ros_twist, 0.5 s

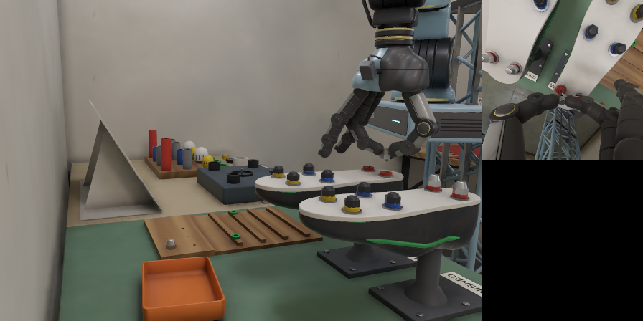R 297 459 204, 0 0 -100, 74 -68 0, 9, tips 0 -19 158, 30 101 173, 0 14 160, -30 104 173. Camera 526 1162 316, 2 -98 -18, -100 -3 1

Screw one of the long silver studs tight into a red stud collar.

twist: {linear: {x: -0.001, y: 0.006, z: -0.032}, angular: {x: 0.00, y: 0.00, z: 0.00}}
gripper: {position: 0.000}
thumb: {thumb_x: 0.000, thumb_y: 0.000, thumb_z: 0.000}
index: {index_x: 0.000, index_y: 0.000, index_z: 0.000}
middle: {middle_x: 0.000, middle_y: 0.000, middle_z: 0.000}
ring: {ring_x: 0.000, ring_y: 0.000, ring_z: 0.000}
